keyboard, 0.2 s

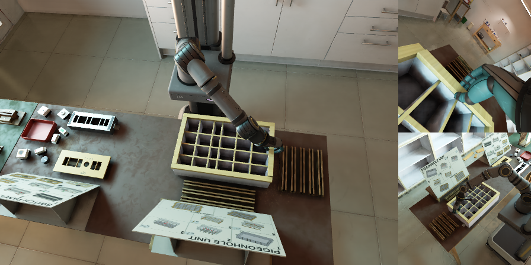R 220 976 427, 4 100 -1, 99 -4 -13, 15, tips 14 25 105, 17 52 105, 4 53 106. Base. Camera 1079, -7 88 47, 100 8 0

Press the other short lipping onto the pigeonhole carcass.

> f1 x15
